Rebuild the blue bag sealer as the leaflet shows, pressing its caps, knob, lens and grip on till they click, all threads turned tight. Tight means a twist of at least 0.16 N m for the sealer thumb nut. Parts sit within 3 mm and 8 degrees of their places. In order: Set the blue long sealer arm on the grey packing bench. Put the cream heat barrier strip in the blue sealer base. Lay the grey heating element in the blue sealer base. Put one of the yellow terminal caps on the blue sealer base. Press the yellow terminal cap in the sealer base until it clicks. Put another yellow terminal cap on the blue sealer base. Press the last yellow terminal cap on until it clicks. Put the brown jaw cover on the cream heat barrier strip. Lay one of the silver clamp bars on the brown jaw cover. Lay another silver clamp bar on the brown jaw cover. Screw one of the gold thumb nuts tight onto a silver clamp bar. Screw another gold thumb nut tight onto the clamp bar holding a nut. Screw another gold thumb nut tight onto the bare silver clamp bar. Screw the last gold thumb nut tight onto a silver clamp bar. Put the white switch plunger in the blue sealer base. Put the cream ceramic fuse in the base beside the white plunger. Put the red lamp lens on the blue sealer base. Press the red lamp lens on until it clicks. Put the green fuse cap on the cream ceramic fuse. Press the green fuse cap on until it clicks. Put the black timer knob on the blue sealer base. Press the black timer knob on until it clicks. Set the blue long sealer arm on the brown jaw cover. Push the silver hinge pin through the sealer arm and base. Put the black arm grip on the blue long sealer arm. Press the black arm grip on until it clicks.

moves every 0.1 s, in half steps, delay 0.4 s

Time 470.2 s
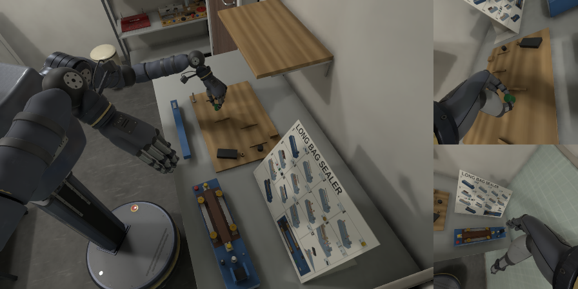C553 R451620337500600500595500470096t515488623i521606624m504606625r487607622l472604602e407580266 L482710462499600501422498562008t515471624i516440625m507455563r490458556l478458551e388670473

L507486393500494500500e533526462
L507486393500492502500e537524459
L507486393500492502500e543524454
L507486391500492500500
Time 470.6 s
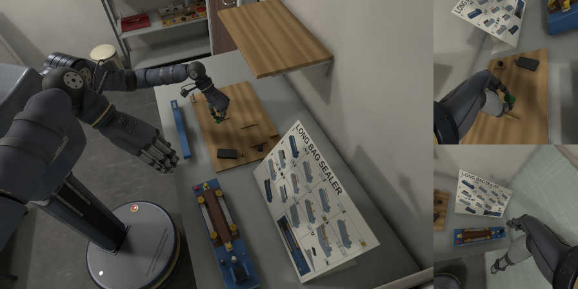C553 R451620337500600500595500470096t515488623i521606624m504606625r487607622l472604602e407580266 L484706439498600502420497559008t515471624i516440625m507455563r490458556l478458551e391673469

L507486391500492500500
L507486393500492500500
L505486393500492500500
L505486393500492500500
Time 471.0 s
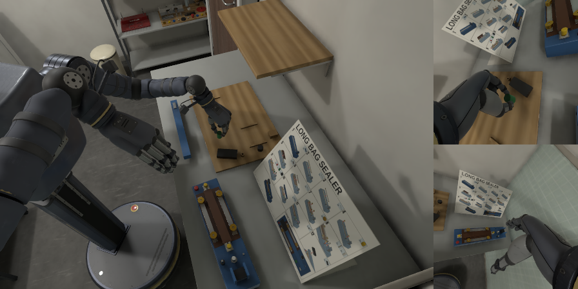C553 R451620337500600500595500470096t515488623i521606624m504606625r487607622l472604602e407580266 L486703413497600502416496554008t515471624i516440625m507455563r490458556l478458551e402680457

L505486391500492500500
L505486391500490502500
L503488392500490502500
L503488392500490500500
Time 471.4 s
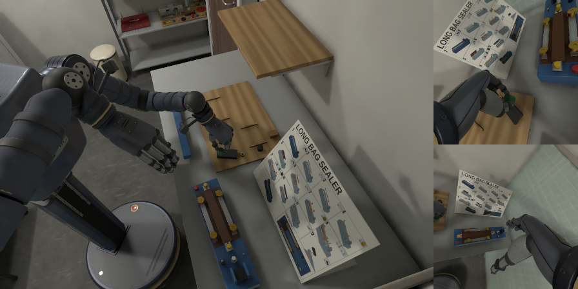C553 R451620337500600500595500470096t515488623i521606624m504606625r487607622l472604602e407580266 L487700389496600502413496549008t515471624i516440625m507455563r490458556l478458551e411684443

L503488392500490500500
L501486392500490500500e534486417
L501488392500490500500e546470436
L501488392500488498500e556458449
